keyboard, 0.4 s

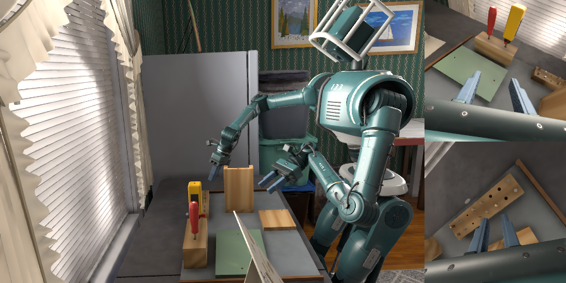R -19 475 1294, -40 92 -1, 40 18 90, 22. L 173 415 1015, -81 50 -30, -35 0 94, 52. Base. Camera 1351, -1 23 97, 100 4 0

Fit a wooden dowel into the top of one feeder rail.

R> a30 f47 w2 i10 q20 j3
